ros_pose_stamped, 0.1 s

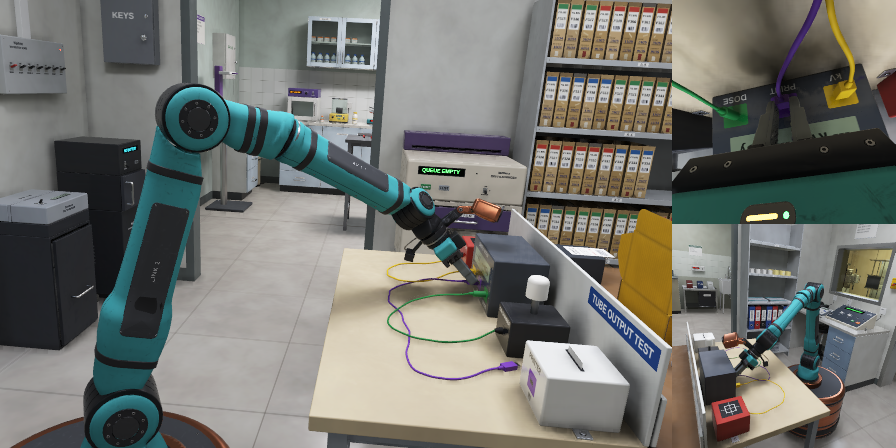R 789 322 52, 69 -1 -72, 2 100 0, 16. Camera 512 -887 484, -5 97 -26, 100 6 5
pose: {position: {x: 0.7892, y: 0.3218, z: 0.0523}, orientation: {x: 0.008, y: 0.927, z: -0.004, w: 0.374}}
gripper: {position: 0.0156}

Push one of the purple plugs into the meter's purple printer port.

pose: {position: {x: 0.7979, y: 0.3215, z: 0.0514}, orientation: {x: 0.007, y: 0.924, z: -0.003, w: 0.381}}
gripper: {position: 0.0000}
